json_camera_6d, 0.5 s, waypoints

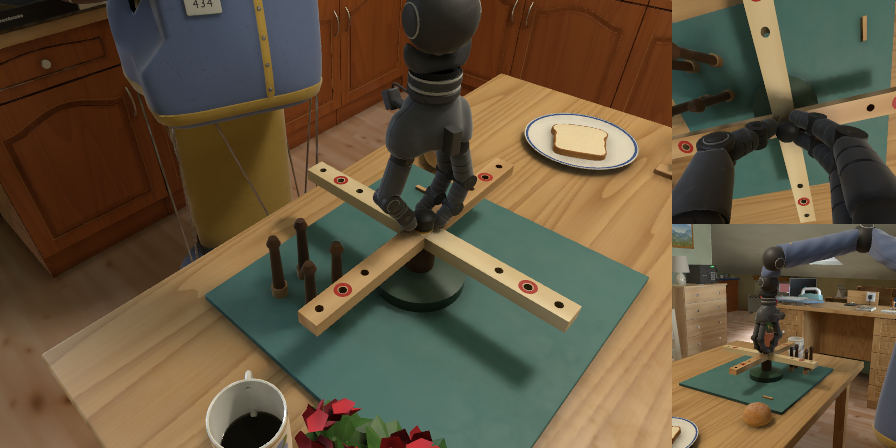R 114 -14 689, 3 75 66, 87 -34 35, 16, tips 0 -19 176, 15 16 177, -15 23 178. Camera 577, -2 -76 -65
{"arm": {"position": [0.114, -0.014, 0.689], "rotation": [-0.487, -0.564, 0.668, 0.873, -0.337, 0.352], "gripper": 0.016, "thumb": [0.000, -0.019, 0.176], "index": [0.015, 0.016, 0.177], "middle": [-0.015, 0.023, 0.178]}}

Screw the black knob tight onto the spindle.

{"arm": {"position": [0.116, -0.014, 0.687], "rotation": [-0.259, -0.624, 0.738, 0.965, -0.188, 0.180], "gripper": 0.000, "thumb": [0.000, 0.002, 0.166], "index": [0.015, 0.004, 0.172], "middle": [-0.015, 0.001, 0.170]}}
